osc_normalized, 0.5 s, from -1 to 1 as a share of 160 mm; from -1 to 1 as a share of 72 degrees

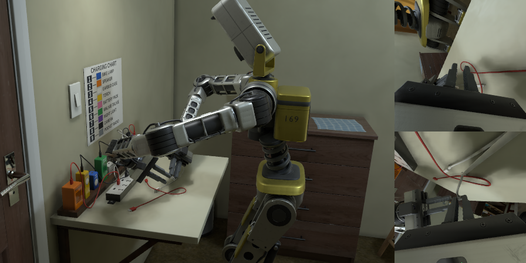R 345 65 69, -5 83 -56, -72 -42 -56, 11. L 359 130 80, -72 -40 -58, 53 23 -82, 16. Base. Camera -22 1434 672, 19 -94 -29, -98 -21 3

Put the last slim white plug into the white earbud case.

[0.061, 0.051, 0.658, -0.147, 0.036, -0.098, 1.00, 0.024, 0.234, 0.223, -0.149, -0.224, -0.293, 0.62, 0.000, 0.000, 0.000]
